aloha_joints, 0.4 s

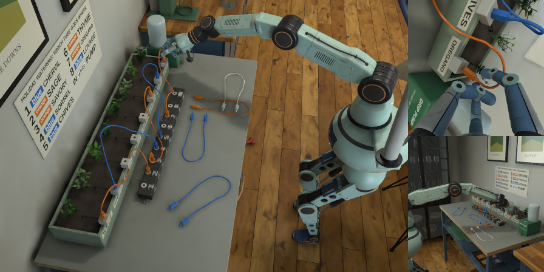R joints 20 63 42 62 31 -69, 836 -189 974, 81 17 -56, 57 1 82, 27, tips 0 26 109, 17 9 146, -17 9 147. Torso joints 275. Base. Camera 417 1136 2072, 11 -63 -77, -98 -18 1
[0.342, 1.096, 0.731, 1.088, 0.541, -1.208, 0.19, 0.000, 0.026, 0.109, 0.017, 0.009, 0.146, -0.017, 0.009, 0.147, 0.275, 0.000, 0.000, 0.000]

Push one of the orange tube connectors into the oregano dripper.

[0.342, 1.096, 0.731, 1.088, 0.541, -1.209, 0.00, 0.000, 0.028, 0.106, -0.003, -0.002, 0.136, 0.004, -0.002, 0.137, 0.275, 0.000, 0.000, 0.000]
